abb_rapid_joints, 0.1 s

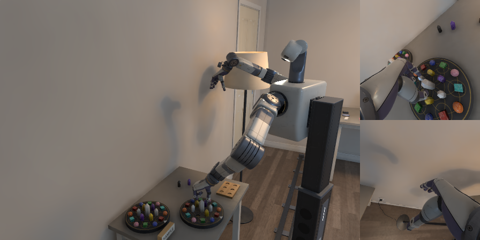R joints 98 23 -70 91 -116 97 -119, 605 -54 572, 0 0 -100, 100 0 0, 96, tips 15 -12 123, 21 106 124, 4 106 125, -13 107 122, -28 104 102. L joints -58 64 4 118 -6 -38 85, 275 440 90, -1 0 -100, -94 -34 1, 28, tips 15 -17 124, 15 -76 125, 7 -44 74, -10 -40 66, -21 -39 59. Torso joints 847. Camera -529 1269 886, 72 -62 -30, -66 -75 -2
T_ROB_R: MoveAbsJ [98.2,22.9,-70.0,90.8,-116.5,97.4,-118.6], vmax, fine, tool0;
T_ROB_R: g_MoveTo 96.0;
T_ROB_R: Set_thumb [15.0,-12.0,123.1];
T_ROB_R: Set_index [21.1,105.6,124.2];
T_ROB_R: Set_middle [4.0,106.3,125.3];
T_ROB_R: Set_ring [-12.5,106.7,121.6];
T_ROB_R: Set_little [-28.1,104.4,102.2];
T_ROB_L: MoveAbsJ [-57.9,64.1,3.6,118.3,-6.5,-38.0,85.3], vmax, fine, tool0;
T_ROB_L: g_MoveTo 27.7;
T_ROB_L: Set_thumb [15.0,-17.1,124.0];
T_ROB_L: Set_index [14.7,-75.6,125.0];
T_ROB_L: Set_middle [6.6,-44.0,74.0];
T_ROB_L: Set_ring [-9.9,-40.5,66.3];
T_ROB_L: Set_little [-21.0,-39.0,59.4];
Set_torso [847.1];

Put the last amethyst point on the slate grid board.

T_ROB_R: MoveAbsJ [98.1,22.9,-70.1,90.8,-116.5,97.3,-118.5], vmax, fine, tool0;
T_ROB_L: MoveAbsJ [-60.3,66.6,6.3,121.0,-4.4,-40.3,86.7], vmax, fine, tool0;
T_ROB_L: g_MoveTo 27.5;
T_ROB_L: Set_thumb [15.1,-16.5,124.0];
T_ROB_L: Set_index [14.6,-75.4,125.0];
T_ROB_L: Set_middle [6.6,-44.0,74.1];
T_ROB_L: Set_ring [-10.0,-40.4,65.8];
T_ROB_L: Set_little [-21.3,-38.9,58.8];
Set_torso [848.0];
